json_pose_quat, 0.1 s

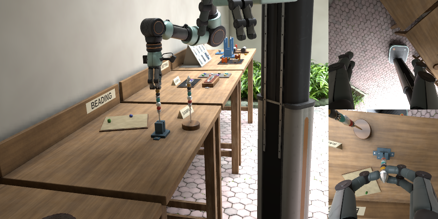R 270 -284 192, 0 0 -100, 61 80 0, 9, tips 0 -14 129, 12 12 130, -12 11 130. L 411 362 448, 0 0 -100, 0 -100 0, 126, tips 0 75 145, 12 -74 147, -12 -74 147. Base. Camera 819 946 501, -41 -87 -28, -90 44 -7
{"right": {"position": [0.270, -0.284, 0.192], "rotation": [0.000, -0.320, -0.947, 0.002], "gripper": 0.009, "thumb": [0.000, -0.014, 0.129], "index": [0.012, 0.012, 0.130], "middle": [-0.012, 0.011, 0.130]}, "left": {"position": [0.411, 0.362, 0.448], "rotation": [0.000, 1.000, 0.000, -0.001], "gripper": 0.126, "thumb": [0.000, 0.075, 0.145], "index": [0.012, -0.074, 0.147], "middle": [-0.012, -0.074, 0.147]}, "base": [0.000, 0.000, 0.000]}

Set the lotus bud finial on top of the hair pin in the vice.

{"right": {"position": [0.269, -0.284, 0.192], "rotation": [0.000, -0.554, -0.833, 0.000], "gripper": 0.000, "thumb": [0.000, -0.011, 0.128], "index": [0.012, 0.010, 0.129], "middle": [-0.012, 0.010, 0.129]}}
